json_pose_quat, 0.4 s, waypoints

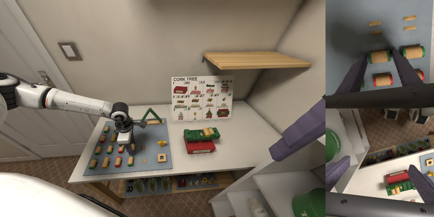R 310 -200 384, 0 0 -100, 0 100 0, 128. L 378 290 27, 0 0 -100, -91 -42 0, 57. Base. Head 20 41. Camera 149 29 569, 71 26 -66, 35 -94 0
{"right": {"position": [0.310, -0.200, 0.384], "rotation": [0.000, 0.000, -1.000, 0.000], "gripper": 0.128}, "left": {"position": [0.378, 0.290, 0.027], "rotation": [0.001, -0.844, 0.537, 0.002], "gripper": 0.057}, "base": [0.000, 0.000, 0.000], "head": [0.354, 0.714]}

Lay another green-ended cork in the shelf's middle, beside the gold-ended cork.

{"left": {"rotation": [0.001, -0.843, 0.537, 0.001], "gripper": 0.031}}
